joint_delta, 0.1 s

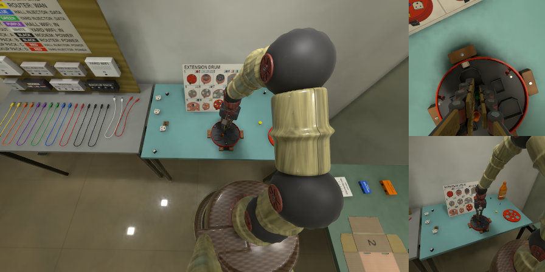R joints -3 9 38 103 0 30 29, 502 26 46, 0 0 -100, -42 -91 0, 7. Torso joints 77. Base. Camera 38 187 860, 45 -4 -89, -8 -100 0

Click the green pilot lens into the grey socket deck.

R500507505497499490501493
